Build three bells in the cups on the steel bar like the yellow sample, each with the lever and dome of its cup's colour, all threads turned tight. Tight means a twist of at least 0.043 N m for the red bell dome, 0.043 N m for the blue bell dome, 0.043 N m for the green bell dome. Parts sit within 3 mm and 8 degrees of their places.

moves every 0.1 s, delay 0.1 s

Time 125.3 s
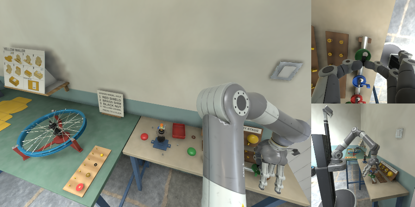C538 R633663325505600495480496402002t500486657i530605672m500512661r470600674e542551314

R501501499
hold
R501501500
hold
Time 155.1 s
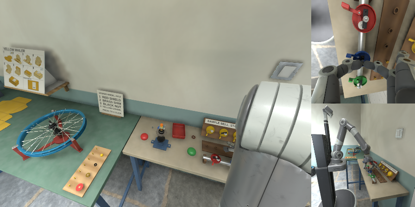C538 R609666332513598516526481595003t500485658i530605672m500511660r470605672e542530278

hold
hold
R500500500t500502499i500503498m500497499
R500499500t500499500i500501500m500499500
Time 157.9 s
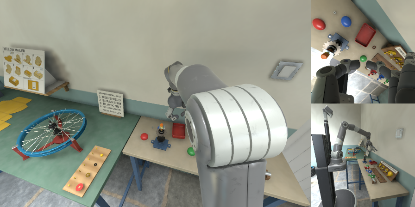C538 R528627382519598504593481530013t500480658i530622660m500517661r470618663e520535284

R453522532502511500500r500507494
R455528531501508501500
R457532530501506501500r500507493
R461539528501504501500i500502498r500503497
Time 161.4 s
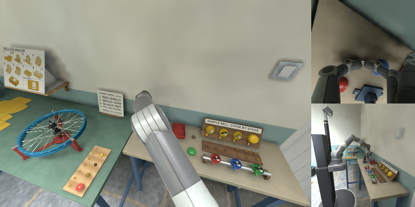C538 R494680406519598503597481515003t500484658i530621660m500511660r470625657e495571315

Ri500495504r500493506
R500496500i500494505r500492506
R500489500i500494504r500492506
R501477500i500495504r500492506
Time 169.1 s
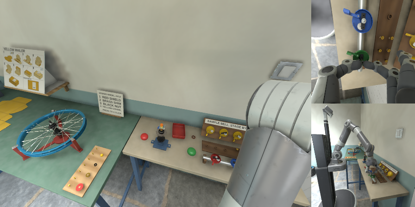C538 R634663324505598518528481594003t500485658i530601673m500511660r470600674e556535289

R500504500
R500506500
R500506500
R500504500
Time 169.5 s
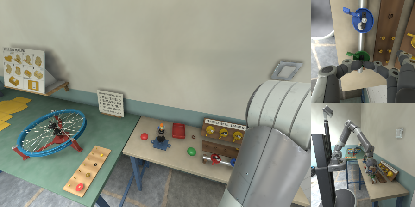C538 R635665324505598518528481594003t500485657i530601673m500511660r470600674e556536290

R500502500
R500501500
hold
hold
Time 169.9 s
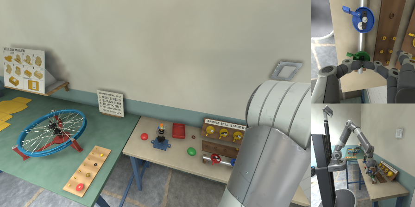C538 R635666324505598518528481594003t500485657i530601673m500511660r470600674e557536290

Ri500499500m500497499
R500499500t500501500m500499500
R500498500t500499500i500501500m500501500
R500496500t500497500i500501500m500502500
R500492501500501500500t500496500m500504500
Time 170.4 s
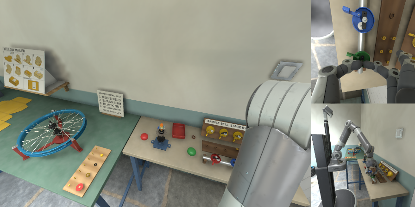C538 R634665324505598518528481594003t500484657i530601673m500511660r470600674e557536290

R500488502500504500500i500510494m500505500r500511493
R500489507499514500500i500516490r500516490
R500492513499525500500i500516489r500516489
R501497521498534501500i500513490r500513491e478514531
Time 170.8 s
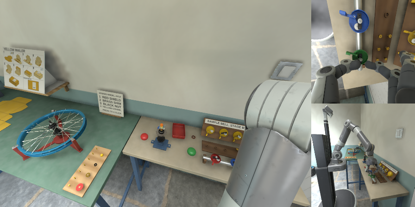C538 R635661327508598517542481589011t500481657i530613666m500516660r470612667e552536291

R502501526498540502500i500508493r500510493e475525545
R504505530498541501500i500505495r500506495e476532550
R504508530499540501500e481536548
R503513525500532501500i500502499r500503497
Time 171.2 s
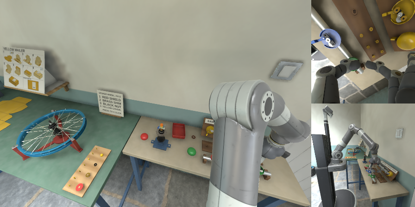C538 R636661336513599509581485557012t500481657i530623658m500516660r470623659e544545306

R503517518500522501500
R502516509500512500500
R501513503
R500508501501500500500
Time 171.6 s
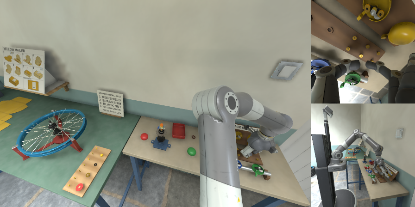C538 R637668344514599503596486524012t500481657i530625657m500516660r470622660e541557320

R500503500
R500501499500500500500
hold
hold
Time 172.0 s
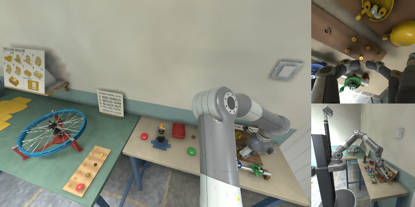C538 R637670344514599503596486524012t500481657i530625657m500516660r470622659e542558321

hold
hold
R500505500
R500510500
R500513500
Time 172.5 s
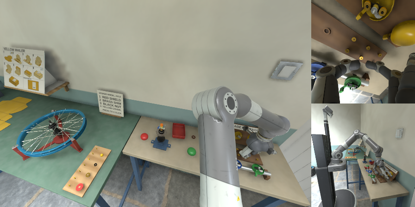C538 R637671345514599503596486524012t500481657i530625657m500516660r470622659e542558321

R500513500
R500510500
R500506500
R499503500
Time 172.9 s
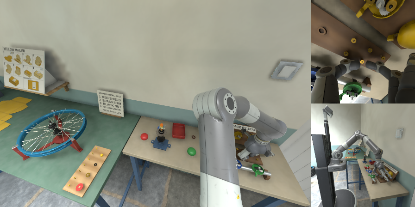C538 R637676345513599503596486524012t500481657i530625657m500516660r470622659e543560323

hold
R500500500
hold
Rt500504501m500495500r500503497
Rt500505501
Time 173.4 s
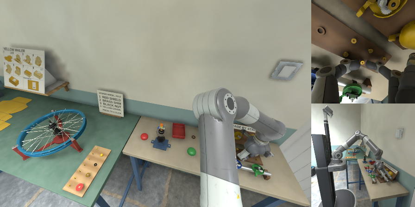C538 R637677344514599503596486524011t500481658i530625657m500516660r470622659e543560323

Rt500505500m500495499
Rt500505500m500494500r500503497
Rt500499500m500498500
Rt500501499m500497498r500502498
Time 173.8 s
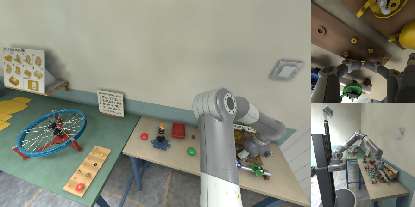C538 R637676344514599503596486524004t500485659i530625657m500512661r470621660e543560323

R500500500t500502497i500495504m500495496r500499501
R500493500i500492507r500496504
R498485500500502500500t500504498i500493506m500494497r500494505
R492477500500508500500i500492506r500494504e484495496
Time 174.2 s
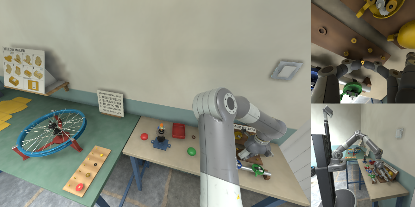C538 R637673345514599503596486523004t500484658i530618663m500511660r470617664e542559322

R485472499500516500500i500494505r500494504e475497496
R476473498500526501500i500495504r500496503e466503499
R469477497500534502500i500495503r500493504
R464483498500538502500i500498501r500495503
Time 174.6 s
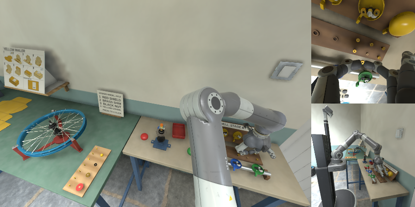C538 R627662344513599499598487486004t500484658i530611668m500511660r470610669e528560321

R463488497499540501500
R463491497500541501500r500496502
R462493497500541502500e465524505
R462495496500541502500r500496502e467527505
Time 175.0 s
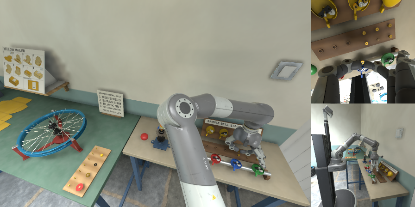C538 R612658342510599494577488438004t500484658i530605672m500511660r470605671e515565321

R463497497500541502500r500496502
R463499497501541502500
R463501496501540501500
R464503496501538501500
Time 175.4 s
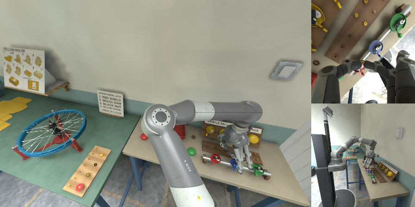C538 R594656341503600491520491402004t500484658i530605672m500511660r470600674e496580322

R468505497501535501500
R475507498501529501500
R481509498500521501500
R489511498500512501500
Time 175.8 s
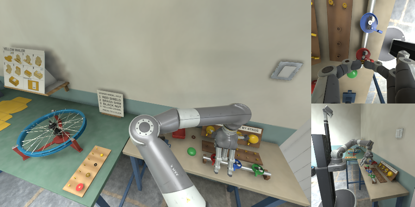C538 R582659340499600493476493403004t500484658i530605672m500511660r470600674e487590321

R496510499500505501500
R499507500
R500504500
hold
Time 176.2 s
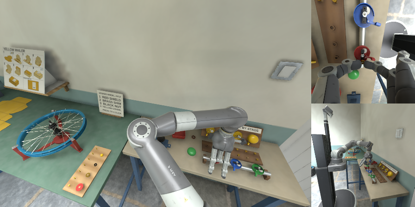C538 R581662340498600493472492404004t500484658i530605672m500511660r470600674e486593321

hold
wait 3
R500503500
R499507500
R499509500
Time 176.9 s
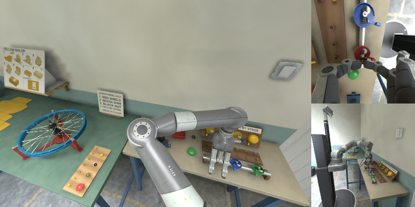C538 R581663340498600493472492404004t500484658i530605672m500511660r470600674e486593321

R499508500
R500505500
R500503500
hold
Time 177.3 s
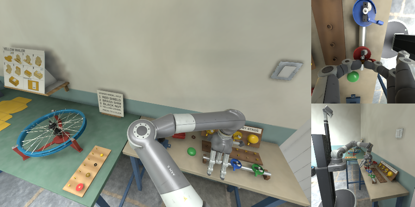C538 R580666340498600493472492404004t500484658i530605672m500511660r470600674e486596322

hold
R500500500
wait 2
R500501500
hold
R500501500
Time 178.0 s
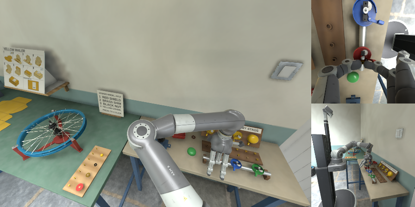C538 R580667340498600493472492404004t500484658i530605672m500511660r470600674e486596322

R500501500
hold
hold
hold
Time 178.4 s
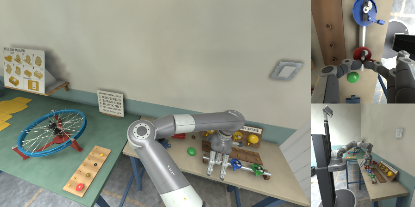C538 R580667340498600493472492404004t500484658i530605672m500511660r470600674e486596322

Rt500502499i500503498m500497499
R501498500t500500499i500501500m500499500
R501497500t500498500m500502500
R500496500t500497500m500503500
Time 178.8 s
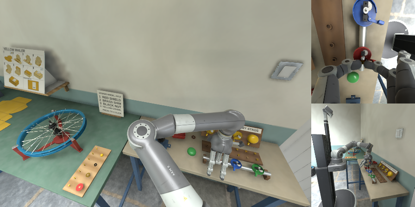C538 R581666340498600493472492404004t500484658i530605672m500511661r470600674e486596322

R500492500t500495500i500503498m500506500r500503498
R502487501500499500500t500498500i500511493r500513492
R510486503500493500500i500513491r500516490e509488502
R519488507500486500500i500512491r500515490e518486507
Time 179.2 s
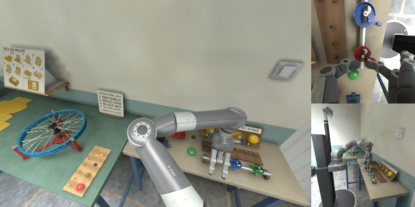C538 R581662340498600493474493404013t500480658i530612668m500517661r470608669e486593321

R531492511499479500500i500509492r500512491e528481511
R539495515499474500500i500506495r500508493e536478513
R544497517500470500500i500504496r500505496e540479513
R545499517501469500500r500503498e540483512
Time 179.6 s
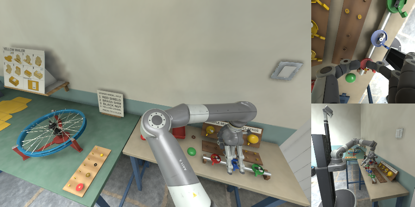C538 R596659345500600491508491401013t500481658i530621661m500517661r470622659e498585326

R546502517501468499500r500502499e542486511
R546505517500468499500
R542509516500471499500i500503497
R538512514501474499500
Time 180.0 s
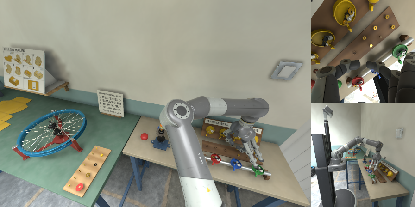C538 R616660353504600492553491416013t500481658i530620661m500517661r470624658e517578331

R530515511501479499500r500501499
R521516508501486499500i500503497
R510516504501493499500
R503513502501497499500i500503497
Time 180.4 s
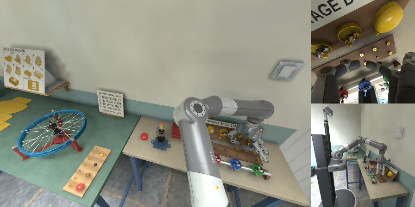C538 R628668357506600494575491434013t500481658i530618662m500517661r470623658e531578334

R500508500i500503497r500502498
Ri500503497
R499501500
hold
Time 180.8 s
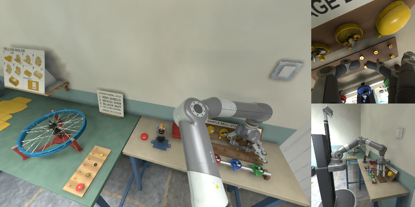C538 R628670357507600494575491435013t500481658i530616664m500517661r470623659e531579334

hold
Ri500506495
hold
hold
R501505499i500505496
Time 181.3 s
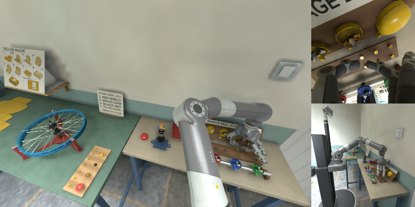C538 R628670357507600494575491435013t500481658i530618663m500517661r470623659e530579334

R501511499i500505496
R501514500i500505496
R500513500i500504496
R500510500
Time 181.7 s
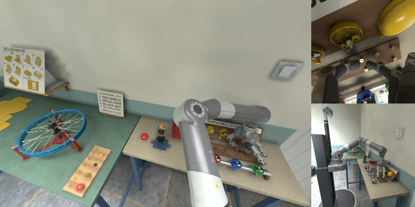C538 R628674357507600494575491435013t500481658i530623659m500517661r470623659e531581335

R500507500i500503497e499507503
Ri500505496
hold
Ri500502498
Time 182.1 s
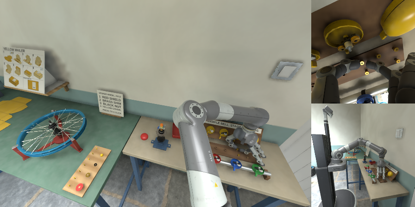C538 R628677357507600494575491435013t500481658i530625657m500517661r470623659e531583336

hold
Rt500504500m500495500r500502498
Rt500505500m500494500
Rt500505500
Rt500500499m500494499
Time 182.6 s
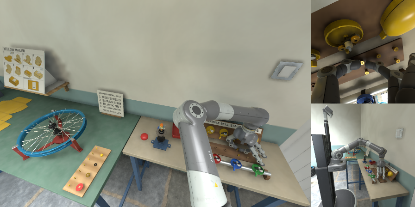C538 R628677357507600494575491435006t500483658i530625657m500513661r470622659e531583336

Rt500500499m500499499
Rt500502498i500497502m500497497r500501499
R500499500t500503498i500493506m500496497r500497503
R500492500i500493506r500494505
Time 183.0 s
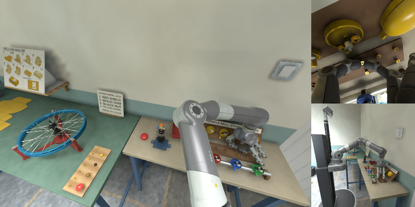C538 R628677357507600494575491435004t500483658i530624658m500511660r470622660e531583336

R499484499500501500500i500492506m500495498r500493505
R496475498500503500500i500492506r500494505
R491469496500506501500i500492506r500494504
R481469491500514501500i500492505r500493504
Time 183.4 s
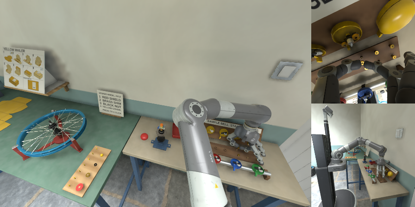C538 R627668357507600494573491432004t500483658i530613666m500511660r470614666e529578333

R471474486500523501500t500503498i500492505r500495503
R463481483501529501500i500494504r500494503e464502492
R460487480501533501500i500494503r500494504
R458492479500535501500
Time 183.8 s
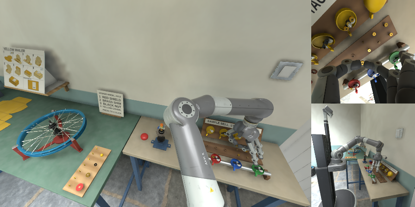C538 R616659351504600494549493413004t500483658i530605671m500511660r470607670e518576330

R458496479500535501500r500495502
R460500481500533501500i500499501r500498500
R464503482500529501500r500499500
R471507485500524501500
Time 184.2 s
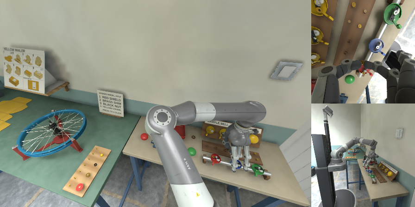C538 R596656341501600495495495400004t500483658i530601673m500511660r470600673e497585325

R479510489500518501500
R488511494500510501500
R496511498500504501500
R499508500
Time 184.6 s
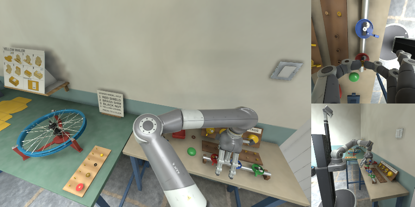C538 R588660337499600496472496404004t500483658i530600674m500511660r470601673e491591324

R500504500
hold
hold
hold
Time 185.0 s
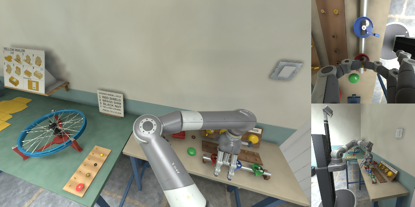C538 R587662337499600496472495404004t500483658i530600674m500511660r470601673e491591324

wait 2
R500503500
R499507500
R499508500
R499506500e499508502
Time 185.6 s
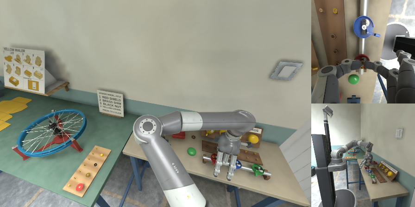C538 R587664338499600496472495404004t500483658i530600674m500511660r470601673e491593324

R500505500
hold
R500501500
R500501499
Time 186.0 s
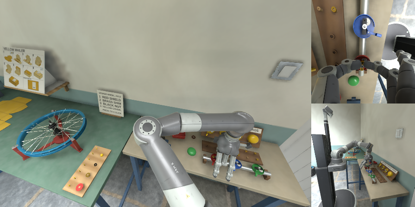C538 R587665338499600496472495404004t500483658i530600674m500511660r470601673e491594325

hold
R500500500
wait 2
R501501500
R501502500
hold
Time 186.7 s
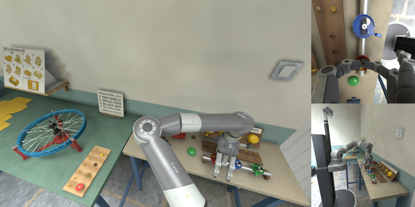C538 R587666338498600496472495404004t500483658i530600674m500511660r470601673e491595325

R500501500
hold
hold
hold
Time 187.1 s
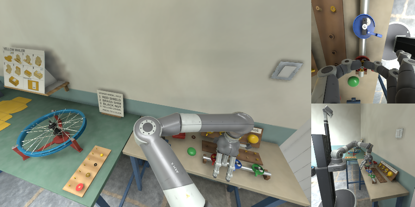C538 R587666338498600496472495404004t500483658i530600674m500511660r470601673e491595325

hold
Rt500503499m500496498r500499500
R500498500t500501499m500499499
R500497500t500499500m500501500r500501500
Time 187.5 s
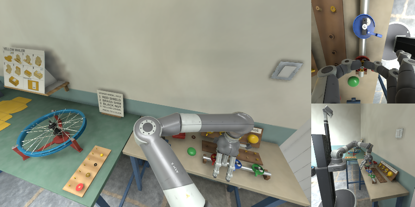C538 R587666338499600496472495404004t500484658i530600674m500511660r470600673e491595325

R500496500t500498500m500502500r500501500
R501492500t500496500m500504500
R503487500499499500500t500498500i500511493m500505500r500510494
R513486500499495500500i500516490m500504500r500516490
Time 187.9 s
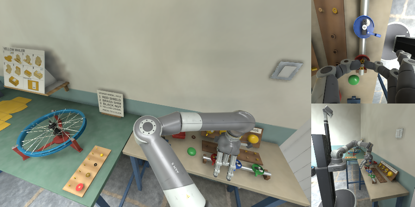C538 R588663338499600495473495404010t500481658i530603673m500514660r470603672e491592325

R526488501500491500500i500516489r500518488
R541492502499486500500i500513490r500513490
R551495503499481500500i500509493r500508494
R556497503499479500500i500506495r500505496
